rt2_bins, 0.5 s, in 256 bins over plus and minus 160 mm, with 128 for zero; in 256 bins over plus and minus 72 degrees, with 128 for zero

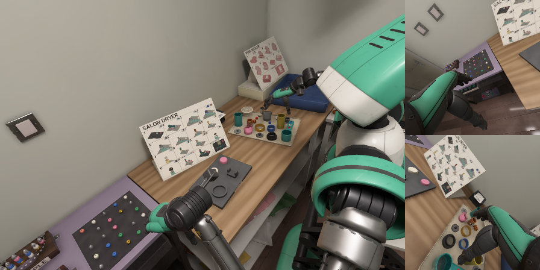R 399 -361 202, 11 -4 -99, 99 8 11, 96, tips 15 -12 123, 21 106 124, 4 106 125, -13 107 122, -28 104 102. L 445 429 278, 0 0 -100, -100 0 0, 96, tips 15 12 123, 21 -106 124, 4 -106 125, -13 -107 122, -28 -104 102. Base. Camera 164 602 799, 49 -64 -59, -84 -52 -15

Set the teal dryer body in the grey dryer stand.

0 106 125 125 132 138 124 0 128 128 128 128 128 128 128 128 128 128 128 128 128 128 128 128 128 128 128 128 128 0 128 128 128 128 128 128 128 128 128 128 128 128 128 128 128 128 128 128
